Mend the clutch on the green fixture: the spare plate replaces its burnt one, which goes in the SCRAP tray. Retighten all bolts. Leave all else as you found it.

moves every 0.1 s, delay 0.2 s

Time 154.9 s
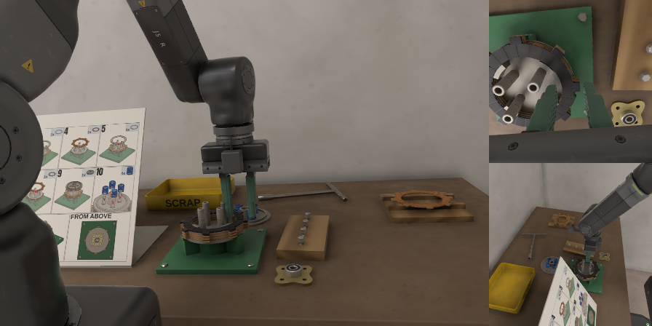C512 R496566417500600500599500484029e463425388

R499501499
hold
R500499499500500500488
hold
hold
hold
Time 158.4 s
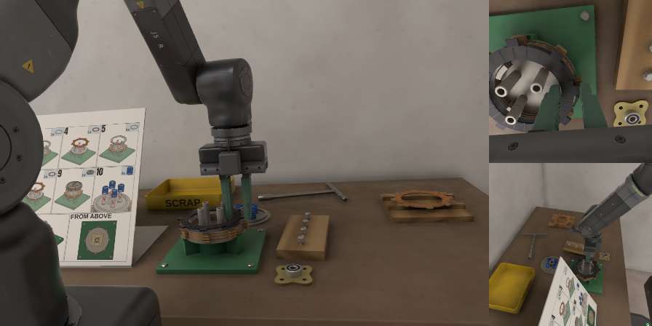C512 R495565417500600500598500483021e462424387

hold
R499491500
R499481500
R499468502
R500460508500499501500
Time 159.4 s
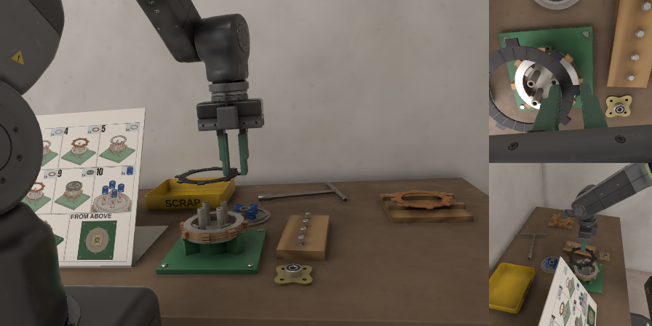C512 R494546430500600500599500488021e457420382

R496500555501493500500
R492505553501493500500
R489511551501493500500
R488517550501494500500
R487520549501494500500
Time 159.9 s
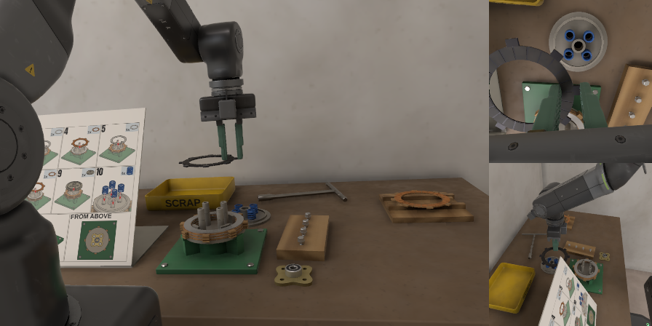C512 R491547460500600499600500501021e456432399

R484521549501494500500
R481521547501493500500
R479521546501493500500
R478521545501494500500
R479519541501495500500
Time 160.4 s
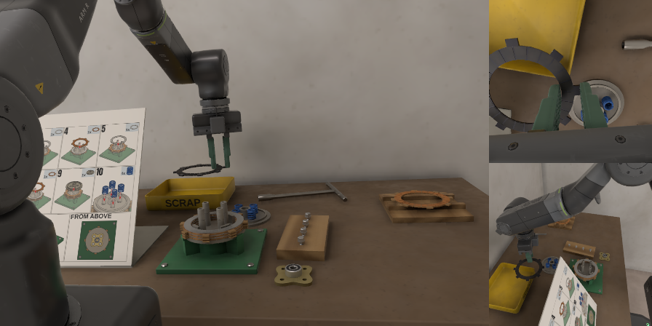C512 R482559487500600499599500514021e451450418

R482516535501495500500
R487511524501496500500
R492506514
R496501506
R499500501
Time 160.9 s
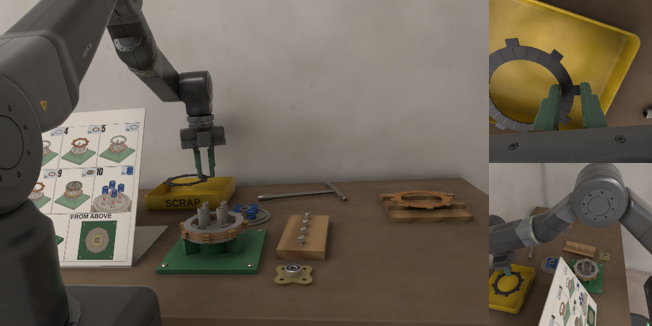C512 R471568506500600500598500522021e447465427

hold
hold
hold
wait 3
R503506499
R504515499499499500500
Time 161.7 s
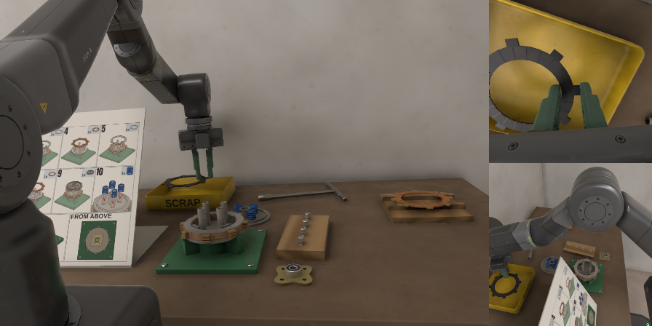C512 R471568506500600500598500522021e447465428

R504523499
R502526499500500500500
R500519499
R499510499
R500503499
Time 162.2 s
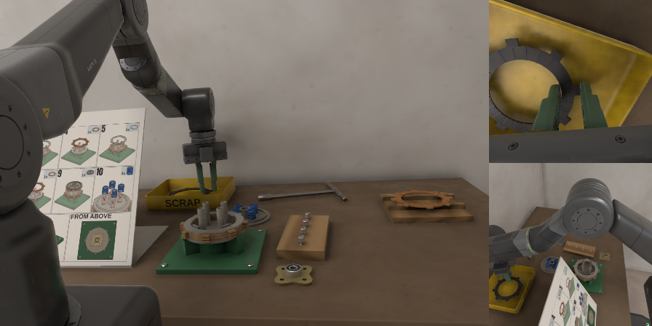C512 R473579506500600499597500523021e448472431

hold
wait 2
R499499499500500500510
R499499499500500500508
hold
hold
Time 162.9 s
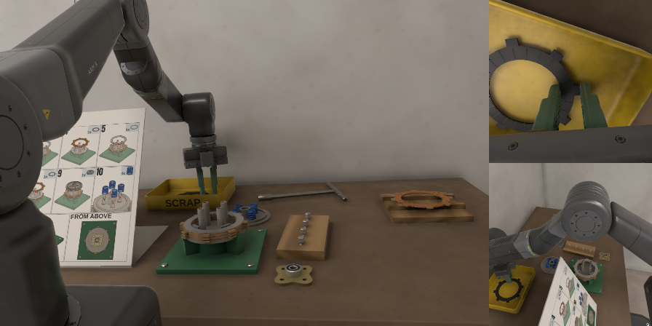C512 R473580506500600500597500523021e448473431

hold
hold
R500495499
R500487499
R501473498
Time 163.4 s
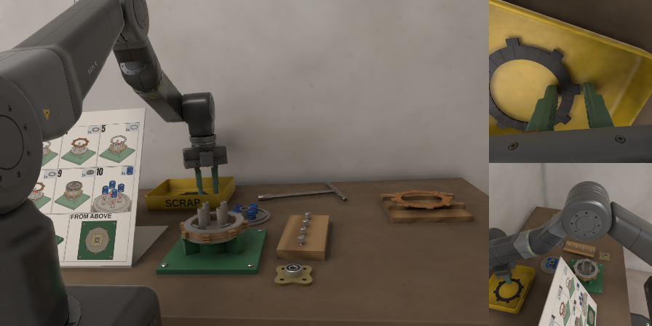C512 R473580506500600500597500523029e448472431

R502458498
R511455493500499500500
R524463485500497500500
R536477477500496500500
R544490473500495500500
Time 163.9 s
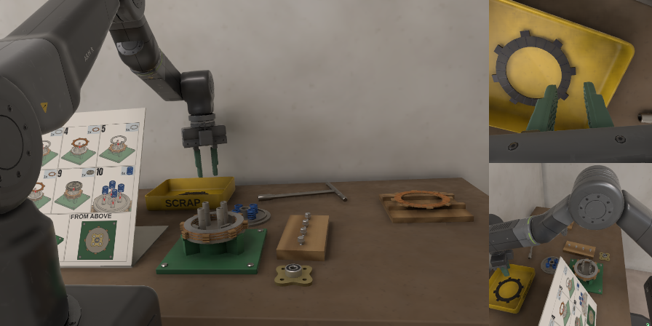C512 R476563504500600500597500524029e450461425

R549498470500495500500
R550500469500495500500
R549501469500495500500
R549504470500495500500
R549506470500495499500
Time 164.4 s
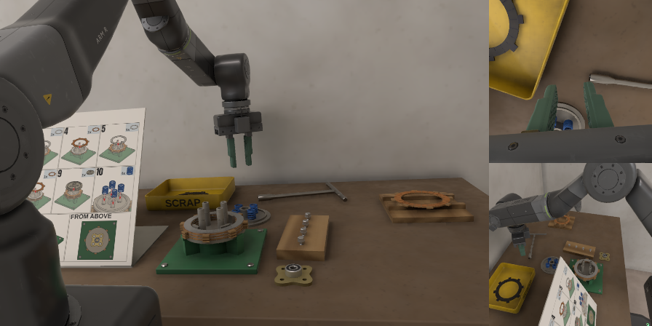C512 R502559490499600500594500533029e465455418

R549507469500495499500
R548507469500494500500
R548508470500494500500
R548508470500495499500
R548508470500495499500
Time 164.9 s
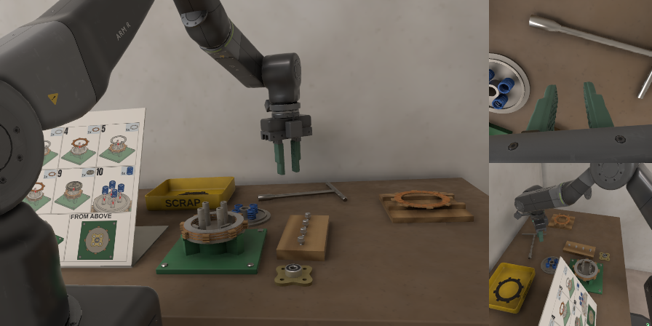C512 R529563475499600500590501543029e481457412

R548508470500495500500
R548507470500495500500
R548507470500495499500
R548507470500495499500
R546507471500495499500
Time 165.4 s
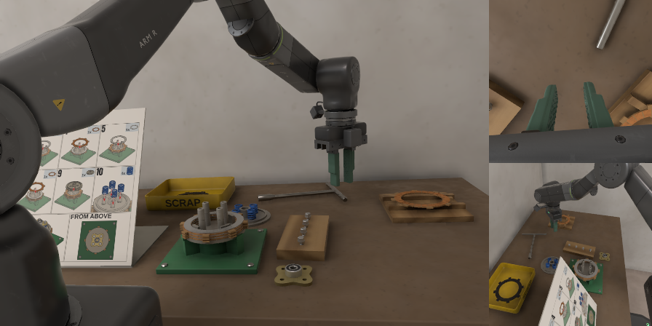C512 R557568460499600500586501551029e497464406

R542507473500495500500
R532505479500496500500
R521503486
R510500492500499499500
R503499497
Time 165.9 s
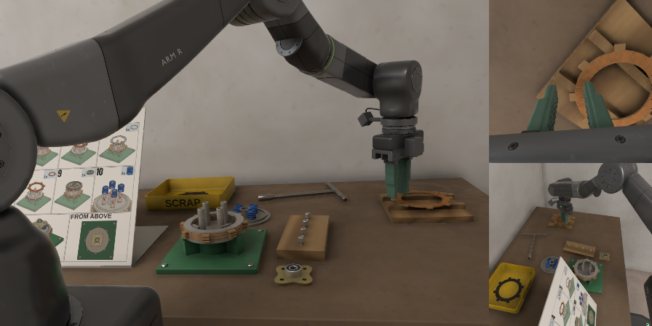C512 R580571447499600500581501558029e509475401

hold
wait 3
R498499499
hold
R498499500
hold
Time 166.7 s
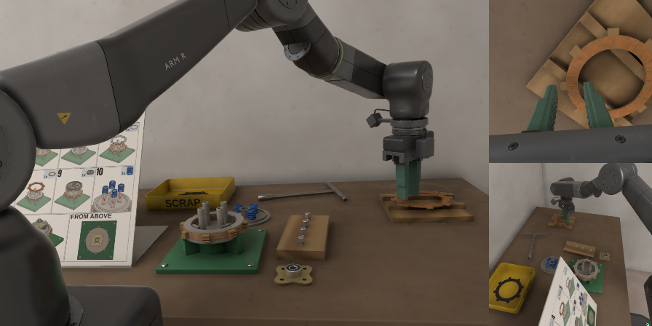C512 R582572446500600500581500559029e510475401

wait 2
R499503498
R499507498
R499508498
R500507499
R499504499
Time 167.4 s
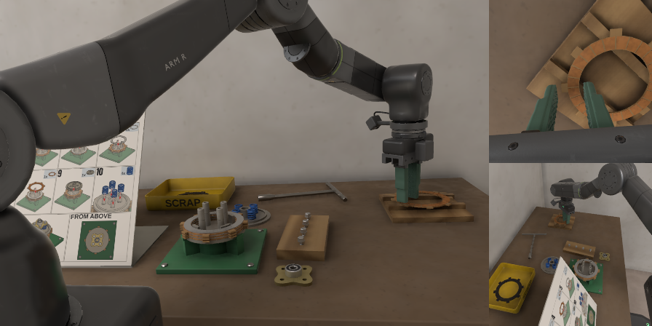C512 R581574446500600500581500559029e510476401

hold
hold
R499498499500501499488
hold
R499499500500500500500
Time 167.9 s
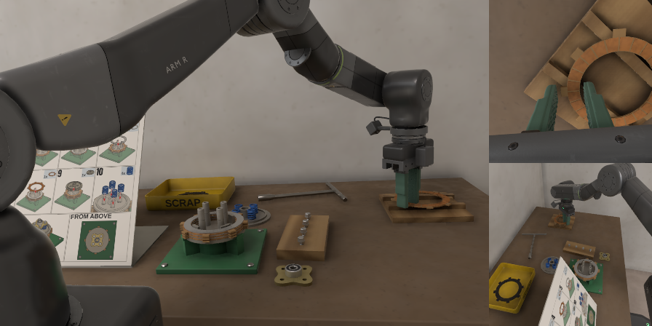C512 R581576446500600500581500559029e510477401

hold
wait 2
R499499499
R499494499
R499490499
R499491499
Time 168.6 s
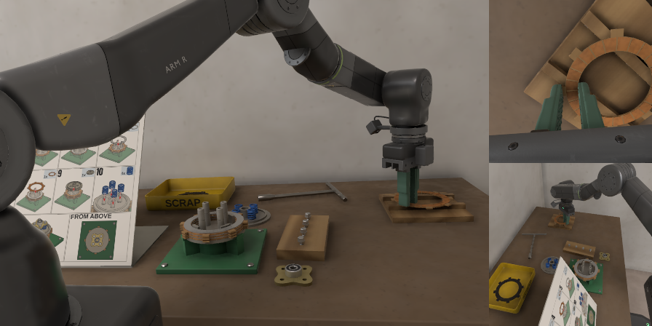C512 R582575446500600500581500558017e510476401

hold
hold
hold
R499498499500500500512
hold
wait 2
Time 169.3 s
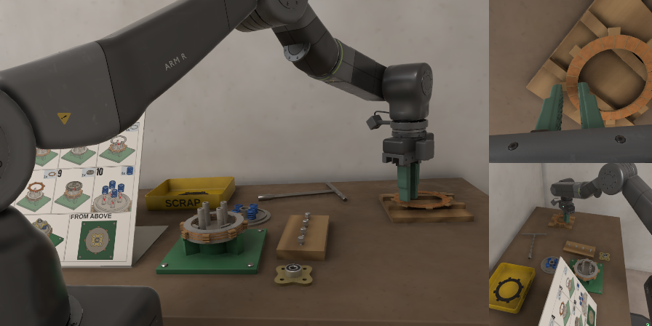C512 R582573446500600500581500558017e510475401

hold
hold
R498498500
R498496500
hold
R499497499
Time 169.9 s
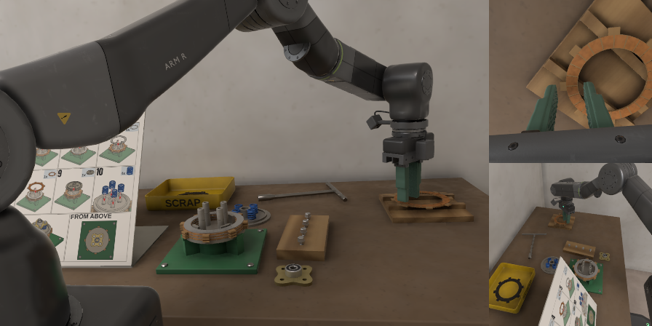C512 R581572446500600500581500558029e510475401

hold
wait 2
R499503499
R498508499
R498509499500501500500
R499507499
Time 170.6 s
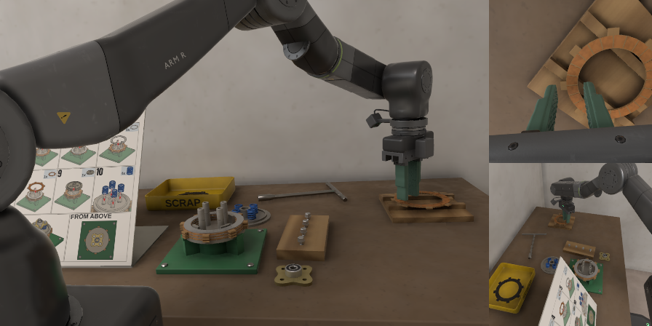C512 R581573446500600500581500558029e510475401

hold
hold
R499499499500500500488
hold
hold
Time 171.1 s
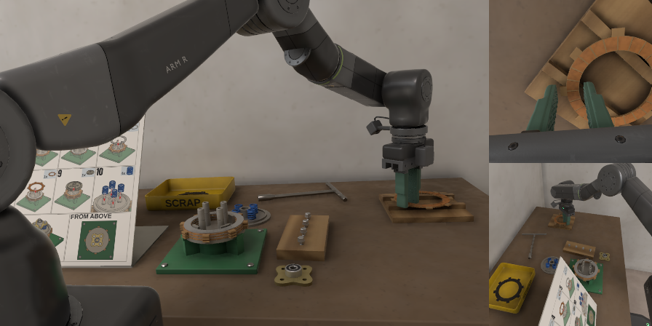C512 R581576446500600500582500558029e510477401

hold
hold
hold
R499498499
R499493499500500499494
R499488499
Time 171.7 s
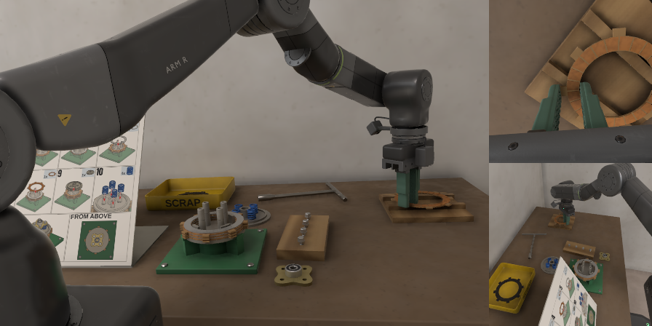C512 R581576446500600500582500558021e510477401

R498490500
hold
hold
hold
R492496497500498500500
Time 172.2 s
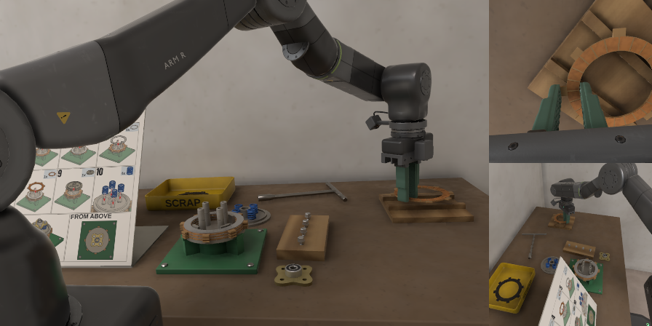C512 R581573446500600500582500558021e510475401

R484492494500496500500
R470486489500494500500
R458483485500491500500
R452481483500489500500
R450481482500489500500
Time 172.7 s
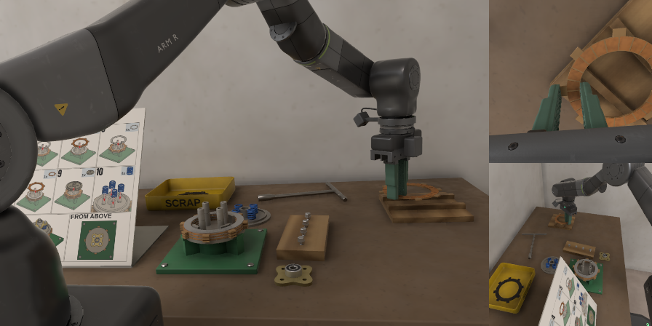C512 R570568441501600500576500565021e503460398

R449481482500489501500
R449481482500489501500
R449481482500489500500
R449481482500489500500
R449481482500488501500
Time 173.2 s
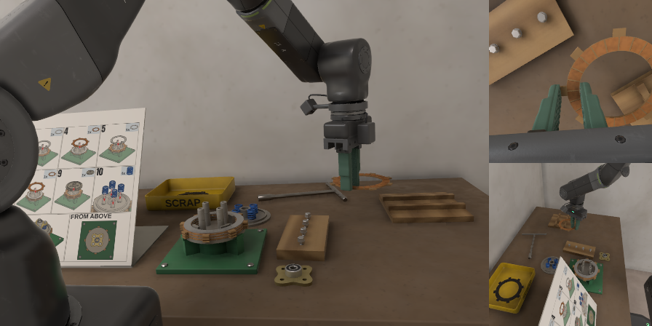C512 R543558431501600500561499580021e486437390

R450481482499488501500
R449482482499489500500
R449484482500489500500
R448488481500489501500
R448492482500488501500
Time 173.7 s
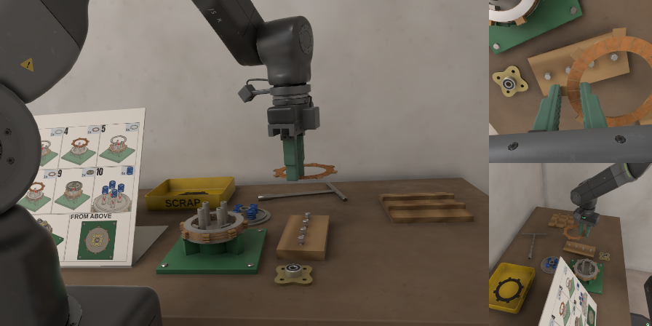C512 R516549420501600500542500591021e468422379

R447496482500488500500
R448500481500488500500
R452508482500489501500
R459517486500491501500
R473528491500495501500
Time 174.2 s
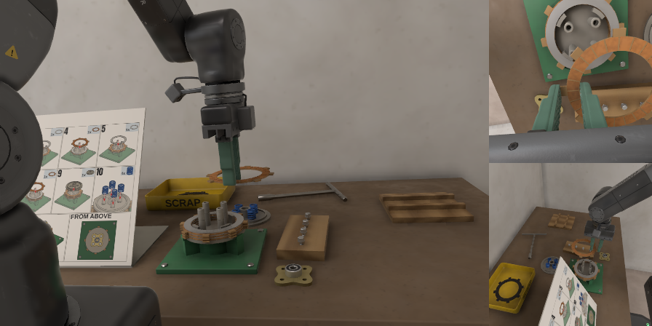C512 R488549409501600500521500598021e453414370

R487535495500498500500
R496530498500499500500
R499519500
R500508499
hold
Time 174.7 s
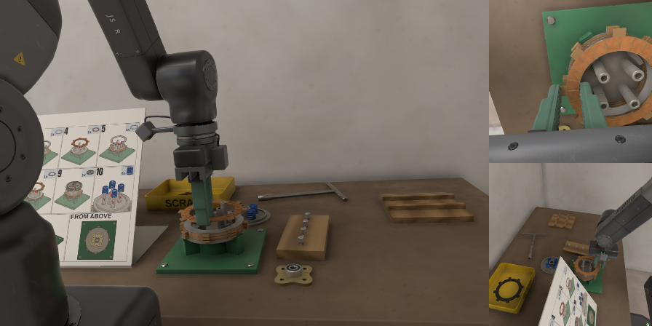C512 R481563407500600500515500599021e454419382

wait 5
R500500499
hold
hold
hold
R500503500
R500507501
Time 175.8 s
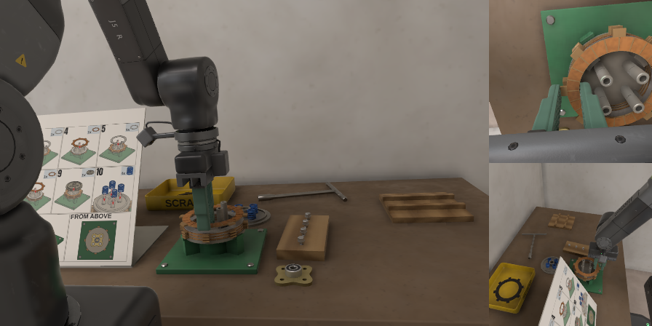C512 R481564406500600500515500599021e455420382

R500507501
R500504501
hold
R500501499
hold
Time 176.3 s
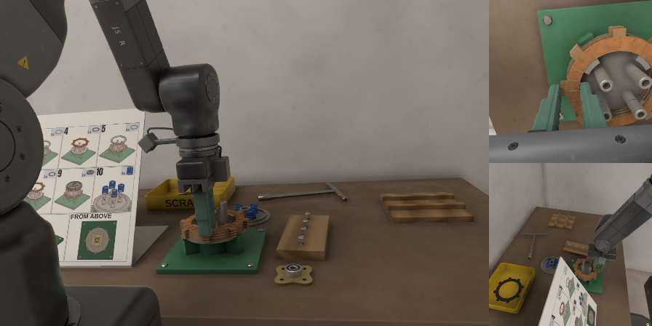C512 R481567407500600500515500599021e456422385

hold
R500501499500500500510
R500501499500500500508
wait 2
R499495499
R499487499
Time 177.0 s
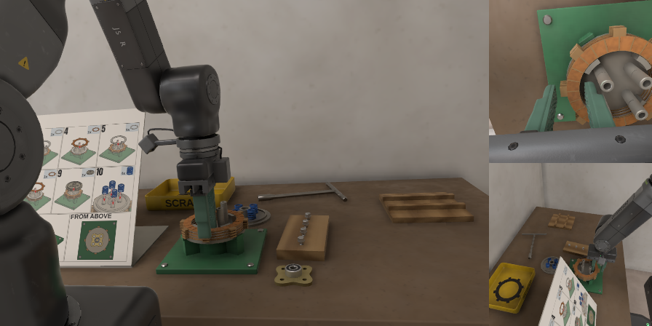C512 R481567407500600500515500599029e456422385

R500474501500501500500
R501461503500503500500
R503460510500509500540
R507470521500518500540
R510483531500526500540
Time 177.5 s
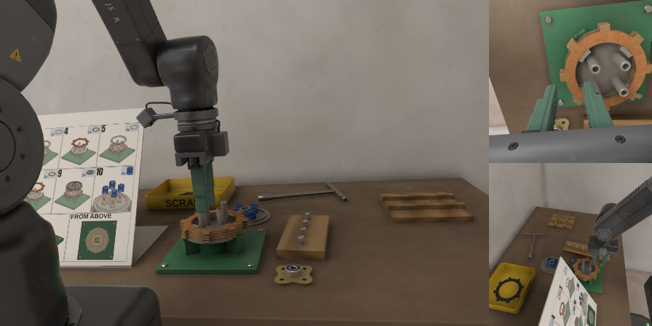C512 R482552409500600500522500598029e451414372

R512494536500531500540
R513499539500533500540
R513500539500533500539
R512500538500533500500
R512500538501533500500
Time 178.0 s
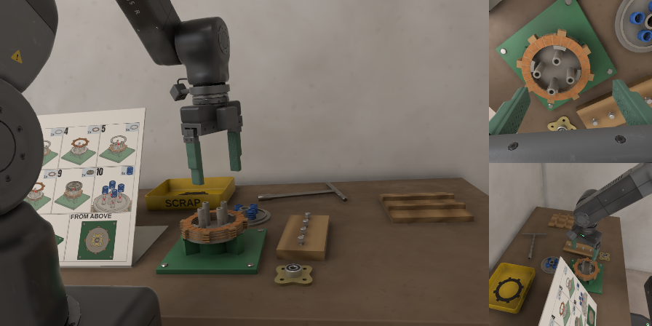C512 R488548429500600500571500570110e453418380

R512506537501533500500
R512514536500532500500
R511525533500529500500
R509535529501525500500
R507538524501521500500
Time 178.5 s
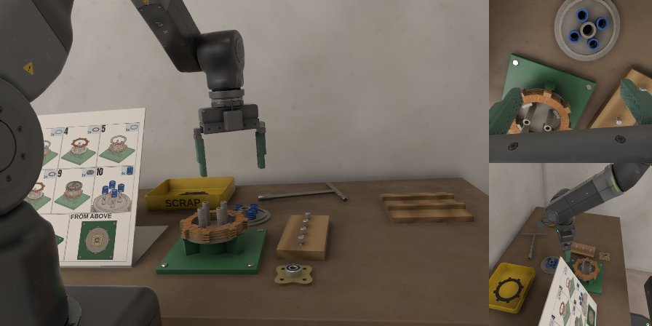C512 R494556451500600499599500513110e458429395

R507536521501518499500
R505529516500515499500
R503519510500510500500
R501510505501505500500
hold
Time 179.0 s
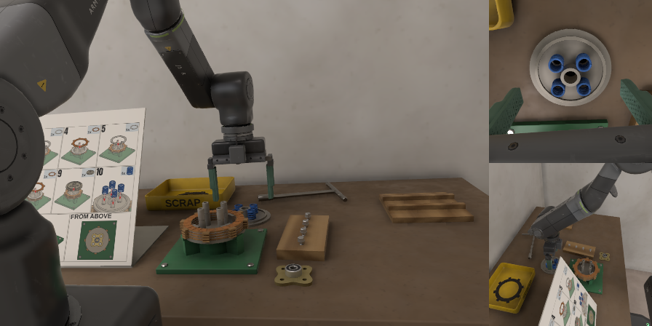C512 R497572460500600499599500486110e462443409

hold
R500499499
hold
R500504499
R499512499
R499517499
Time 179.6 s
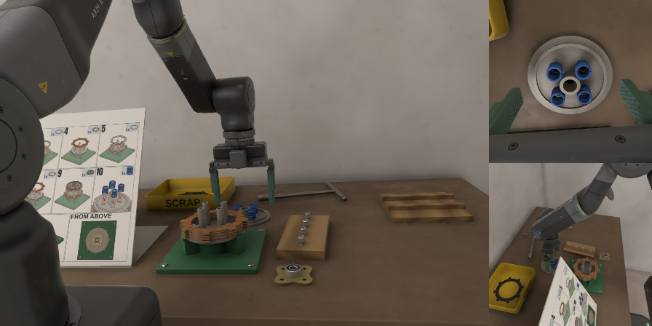C512 R497573461500600500599500485110e463444410

R500516500
R500511499
hold
hold
R499499500500500500478
